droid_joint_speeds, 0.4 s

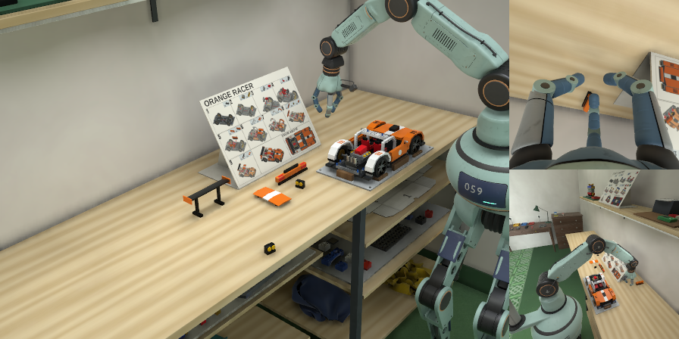R joints 92 51 78 10 43 -81, -58 -641 91, -4 -14 -99, 96 -29 1, 34, tips 0 -25 147, 22 12 147, -21 12 147. Torso joints 261. Base. Camera 1649 602 928, -65 -61 -45, -67 74 -5

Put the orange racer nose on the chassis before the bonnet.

[-0.05, 0.44, -0.82, -0.07, 0.23, -1.03, 0.76, 0.000, 0.000, 0.000, 0.000, 0.000, 0.000, 0.000, 0.000, 0.000, 0.000, 0.000, 0.000, 0.000]
